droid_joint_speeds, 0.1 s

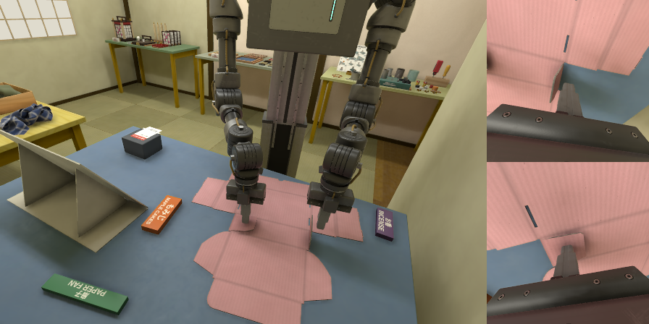R joints 10 -3 -21 77 -3 -77 30, 483 -96 23, 17 7 -98, 9 99 9, 0. L joints 14 -4 -17 81 -7 -90 19, 502 122 69, 9 -2 -100, 9 100 -1, 0. Torso joints 933. Base. Camera 1018 -50 586, -83 -10 -55, -16 99 6

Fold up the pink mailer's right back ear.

[0.01, 0.00, -0.01, -0.01, 0.00, 0.00, 0.00, 1.00, 0.00, 0.00, 0.01, -0.01, 0.00, 0.00, -0.01, 1.00, 0.000, 0.000, 0.000, 0.00]
